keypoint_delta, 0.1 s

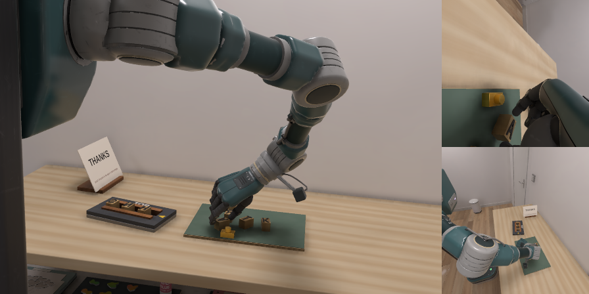R 29 478 1165, -31 84 44, -81 1 -59, 24, tips 15 20 124, 15 75 126, 6 44 74, -10 40 66, -21 39 59. Base. Camera 1363, 1 25 97, 100 -5 0

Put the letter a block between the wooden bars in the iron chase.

R500500500496500496504500502t500500500i499499500m500500500r500500500l500500500 B500500500
